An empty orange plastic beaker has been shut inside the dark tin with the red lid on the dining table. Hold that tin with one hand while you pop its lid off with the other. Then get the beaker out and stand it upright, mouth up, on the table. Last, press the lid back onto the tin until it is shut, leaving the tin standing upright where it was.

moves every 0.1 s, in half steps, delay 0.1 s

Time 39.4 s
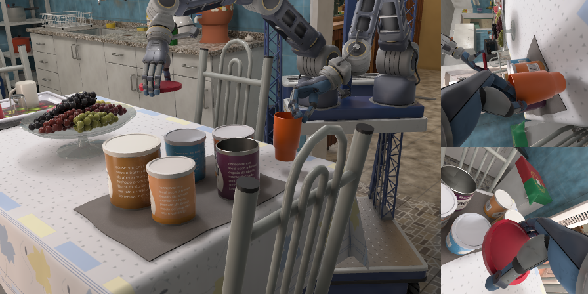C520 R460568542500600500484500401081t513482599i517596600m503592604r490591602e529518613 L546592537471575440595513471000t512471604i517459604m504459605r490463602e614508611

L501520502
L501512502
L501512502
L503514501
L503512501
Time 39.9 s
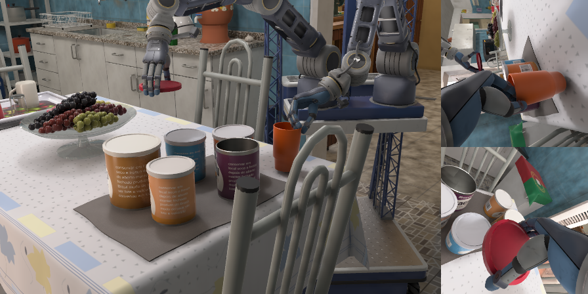C520 R460568542500600500484500401081t513482599i517596600m503592604r490591602e529518613 L546597537471575440595513471000t512471604i517459604m504459605r490463602e612510608

L501506502
L501500502
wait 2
Lt500496499i500502499m500502499
Rt497508502i501491503 Lt501500500i500501500m500501500
Lt500502500i500498500m500498500r500498500
Lt500504500i500495500m500495500r500495500
Lt500510499i500486500m500485500r500484501
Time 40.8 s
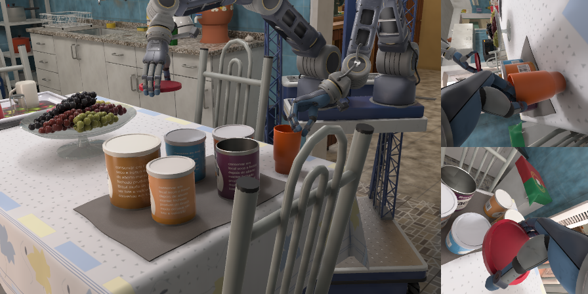C520 R460568542500600500484500401081t513482599i518595600m503592604r490591602e529518613 L546598536471575440595513471002t512473605i517458604m503458605r490462602e612510608

Lt501511500i500483501m500483501r499480501
Lt501506500m500488500r500485500
Lm500494500r500490500
Lt500499500
hold
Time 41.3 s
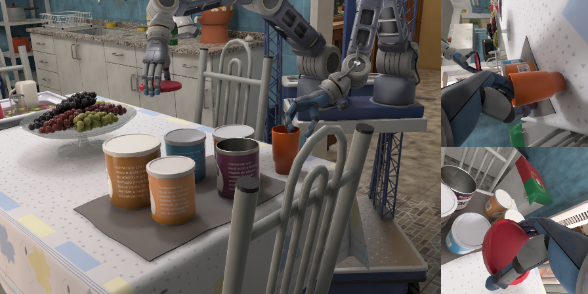C520 R460568542500600500484500401081t513482599i518595600m504592604r490591602e529518613 L546598536471575440595513471028t513482605i517441605m503441605r490442602e612510608

hold
L501496502
R508498498500502500500 L501486502
R519502488500506500500 L501470502
R534504476500510500500 L503458501
R548506466500514500500 L505454503
